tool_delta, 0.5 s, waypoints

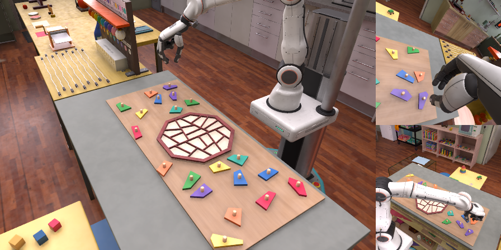R -93 610 1369, 0 100 0, -100 0 0, 24, tips 21 44 177, 34 89 178, 9 89 178, -14 57 94, -30 56 84. Base. Camera 797, -1 60 80, 100 1 0

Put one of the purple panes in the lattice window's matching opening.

R496504582500500503501t500499500i501500500m500500500r500500501l500500500 B500500500
